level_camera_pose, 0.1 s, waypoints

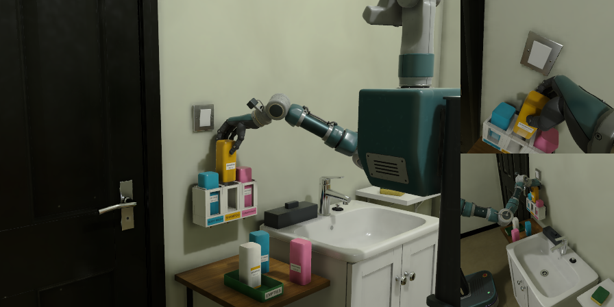R -16 224 1614, -46 89 0, -66 -34 67, 45, tips 16 14 124, 21 75 125, 4 73 125, -13 70 121, -28 71 109. Base. Camera 1384, 0 15 99, 100 1 0
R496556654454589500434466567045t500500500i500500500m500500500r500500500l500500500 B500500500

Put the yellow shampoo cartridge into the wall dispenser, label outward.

R496561654456590500434468568030t502525495i499487497m499493499r500498499
